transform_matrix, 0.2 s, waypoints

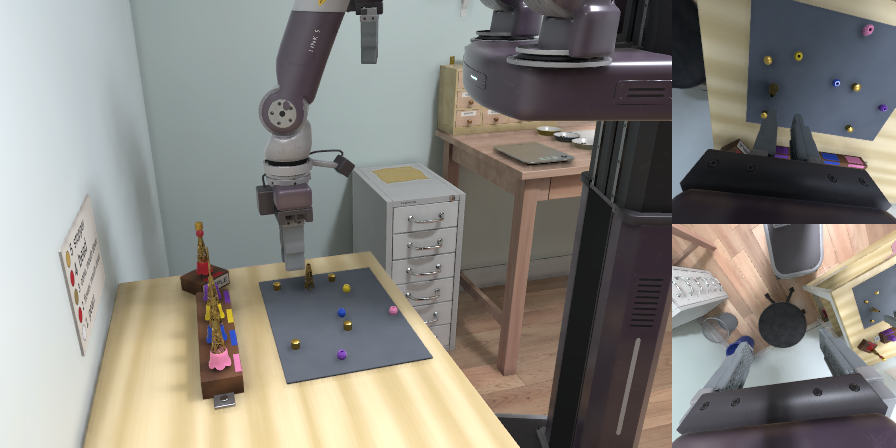R 322 -139 330, 0 0 -100, 0 100 0, 94. L 425 228 70, 0 0 -100, -34 94 0, 22. Base. Camera 285 980 431, 9 -92 -37, -100 -9 -2
right matrix: -1.000 0.000 -0.002 0.322 0.000 1.000 -0.001 -0.139 0.002 -0.001 -1.000 0.330; gripper: 0.094
left matrix: -0.942 -0.335 -0.003 0.425 -0.335 0.942 0.004 0.228 0.001 0.005 -1.000 0.070; gripper: 0.022
base: 0.000 0.000 0.000

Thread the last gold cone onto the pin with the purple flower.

right matrix: -1.000 0.000 -0.002 0.322 0.000 1.000 0.000 -0.138 0.002 0.000 -1.000 0.330
left matrix: -0.942 -0.335 -0.005 0.410 -0.335 0.942 -0.002 0.206 0.005 0.000 -1.000 0.067
